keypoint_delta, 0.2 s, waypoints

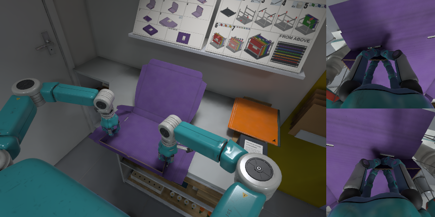R 52 651 397, 0 100 2, -87 1 -49, 3, tips 0 -8 123, 9 0 123, 0 8 124, -9 0 123. L -218 650 531, 0 100 2, -13 -2 99, 3, tips 0 9 123, 8 0 123, 0 -8 123, -8 0 123. Base. Camera 678, 4 67 74, 100 -6 0

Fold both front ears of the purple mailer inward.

R472502506491501501508501495t500507496i490500494m500488493r509500495 L520502482507501493491501503t500494497i489500494m500510494r510500495 B500500500
